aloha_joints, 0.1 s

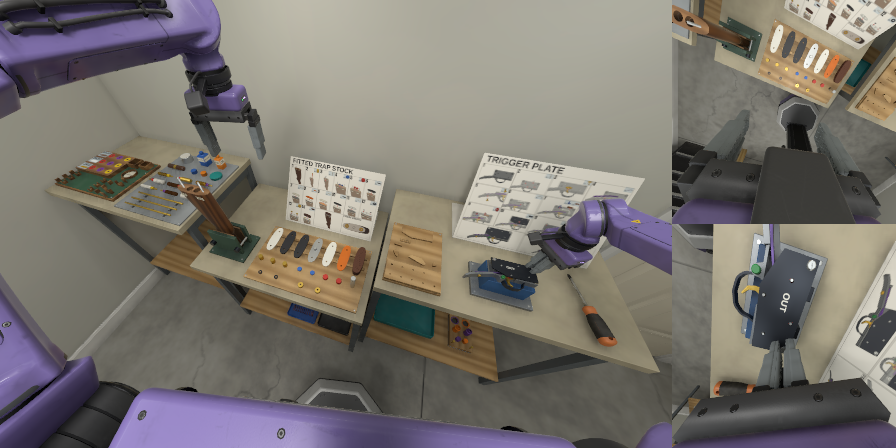R joints 130 67 26 82 87 80 -124, 494 -523 964, 0 0 -100, 97 23 0, 8. L joints 151 25 28 76 0 -106 52, 545 263 1257, 0 0 -100, 0 -100 0, 94. Torso joints 818. Base. Camera 127 7 1529, 64 6 -77, 9 -100 0
[2.642, 0.430, 0.494, 1.328, 0.000, -1.842, 0.907, 1.00, 2.274, 1.177, 0.455, 1.432, 1.511, 1.391, -2.160, 0.08, 0.818, 0.000, 0.000, 0.000]

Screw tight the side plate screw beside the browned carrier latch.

[2.642, 0.430, 0.494, 1.328, 0.000, -1.842, 0.907, 1.00, 2.266, 1.181, 0.467, 1.431, 1.504, 1.396, -1.534, 0.00, 0.818, 0.000, 0.000, 0.000]
